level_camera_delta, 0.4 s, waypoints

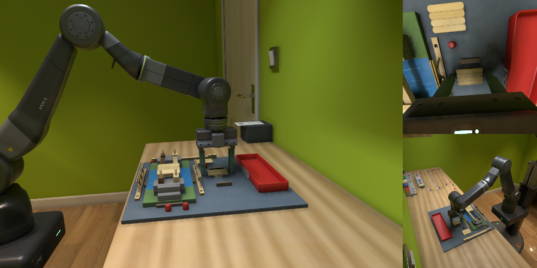R 34 274 791, 0 100 0, 99 0 10, 69. Base. Camera 1148, -1 21 98, 100 4 0

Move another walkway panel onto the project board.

R481450492500500500500 B500500500
